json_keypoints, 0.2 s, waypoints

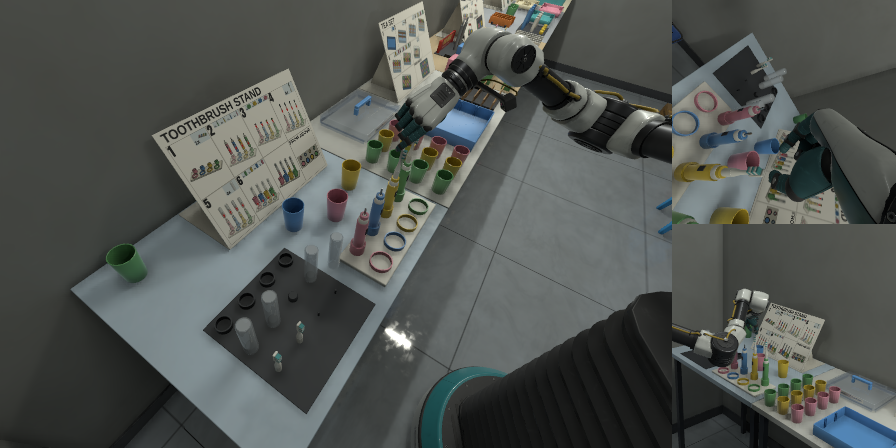R 511 -456 254, 40 -16 -90, 51 85 7, 14, tips 15 26 124, 15 68 125, 7 44 73, -10 40 66, -22 39 59. Base. Camera 659 130 643, -2 -65 -76, -100 -6 8
{"arm": {"points": [463.0, -437.0, 362.6, 501.9, -471.2, 252.9, 519.7, -441.8, 255.5], "thumb": [14.7, 26.3, 124.1], "index": [15.2, 67.9, 125.5], "middle": [6.7, 43.7, 73.5], "ring": [-9.7, 40.3, 66.0], "little": [-21.6, 39.4, 59.1]}, "base": [0.0, 0.0, 0.000]}

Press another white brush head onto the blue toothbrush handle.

{"arm": {"points": [489.7, -386.7, 356.0, 527.9, -421.6, 246.4, 545.8, -391.8, 248.7], "thumb": [14.8, 26.1, 124.1], "index": [15.2, 67.7, 125.4], "middle": [6.6, 43.8, 73.7], "ring": [-9.8, 40.6, 66.4], "little": [-21.4, 39.4, 59.2]}}
